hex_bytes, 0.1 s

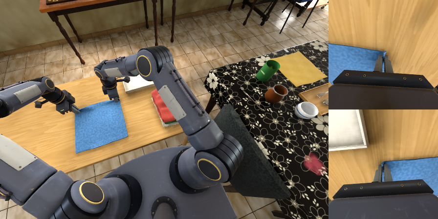R -275 710 453, -6 100 -6, 35 -4 -94, 5. L -477 709 378, 14 99 1, -34 4 94, 5. Base. Camera 726, 0 88 48, 100 0 0

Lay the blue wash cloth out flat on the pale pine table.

8017EA804801809801D107FE8178017FC7F57FFD07800800800
